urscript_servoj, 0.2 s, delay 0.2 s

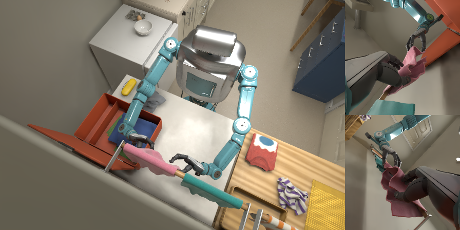R joints 73 12 -39 29 -18 69 -6, 725 -86 309, 80 52 30, -60 69 40, 44, tips 20 36 124, 21 94 125, 4 94 125. L joints 87 20 -99 34 -136 -70 157, 723 93 317, 80 -51 30, 59 70 -40, 43, tips 19 -36 125, 21 -94 125, 4 -94 125. Torso joints 271. Base. Camera 863 126 1278, -38 -17 -91, -43 90 2
servoj([1.2796, 0.2048, -0.6839, 0.5108, -0.3158, 1.2082, -0.1132]) # right
rq_move(139) # right
set_thumb([0.020, 0.036, 0.124]) # right
set_index([0.021, 0.094, 0.125]) # right
set_middle([0.004, 0.094, 0.125]) # right
servoj([1.5261, 0.3419, -1.7262, 0.5992, -2.3799, -1.2274, 2.7412]) # left
rq_move(141) # left
set_thumb([0.019, -0.036, 0.125]) # left
set_index([0.021, -0.094, 0.125]) # left
set_middle([0.004, -0.094, 0.125]) # left
set_torso([0.271])
set_base([0.000, 0.000, 0.0000])

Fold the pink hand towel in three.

servoj([1.2837, 0.2043, -0.6877, 0.4907, -0.3149, 1.3184, -0.1183]) # right
rq_move(140) # right
servoj([1.5256, 0.3446, -1.7376, 0.5933, -2.4041, -1.3238, 2.7523]) # left
set_thumb([0.020, -0.037, 0.124]) # left
set_index([0.021, -0.095, 0.125]) # left
